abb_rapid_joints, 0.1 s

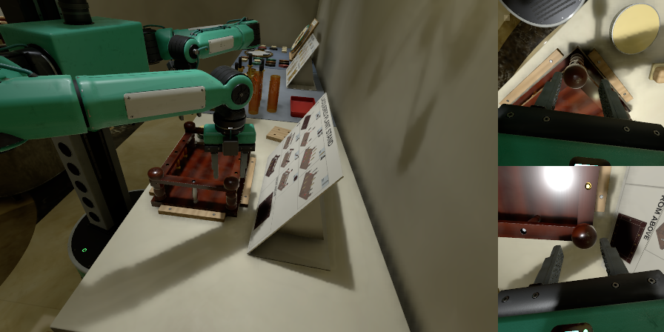R joints 102 34 -99 91 -80 87 117, 634 -166 140, 0 0 -100, 88 48 0, 53. L joints 100 31 -89 132 100 -89 -114, 371 70 141, 0 0 -100, 58 81 0, 53. Torso joints 535. Base. Camera 844 -610 514, -28 76 -58, 93 37 5
T_ROB_R: MoveAbsJ [102.2,34.4,-99.2,91.1,-80.3,87.4,116.8], vmax, fine, tool0;
T_ROB_R: g_MoveTo 53.1;
T_ROB_L: MoveAbsJ [99.5,30.7,-88.8,131.9,100.0,-89.1,-114.2], vmax, fine, tool0;
T_ROB_L: g_MoveTo 53.1;
Set_torso [534.8];
Set_base [0.0,0.0,0.0];

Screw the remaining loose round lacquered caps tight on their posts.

T_ROB_R: MoveAbsJ [105.0,39.0,-99.7,94.7,-78.6,88.9,118.2], vmax, fine, tool0;
T_ROB_L: MoveAbsJ [100.4,37.0,-88.6,134.1,101.2,-89.8,-109.8], vmax, fine, tool0;
Set_torso [536.2];
Set_base [-0.1,0.1,0.0];
